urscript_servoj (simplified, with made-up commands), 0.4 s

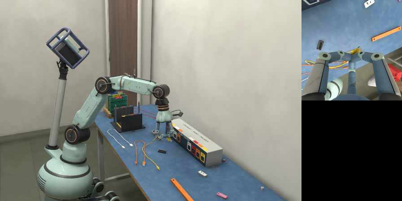R joints 68 17 71 5 73 88, 255 -520 963, -3 -27 -96, -90 -41 14, 0, tips 0 -9 133, 5 3 131, -8 5 133. Torso joints 22. Base. Camera -724 -1490 1669, 62 71 -34, 76 -65 2
servoj([1.1828, 0.2951, 1.2350, 0.0952, 1.2801, 1.5406])
rq_move(255)
set_thumb([0.000, -0.009, 0.133])
set_index([0.005, 0.003, 0.131])
set_middle([-0.008, 0.005, 0.133])
set_torso([0.022])
set_base([0.000, 0.000, 0.0000])

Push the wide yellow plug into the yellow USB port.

servoj([1.1080, 0.3426, 0.9658, 0.2122, 1.6994, 1.2116])
rq_move(236)
set_thumb([0.000, 0.008, 0.119])
set_index([-0.014, -0.008, 0.113])
set_middle([0.014, -0.008, 0.111])
set_base([0.000, 0.000, 0.0001])
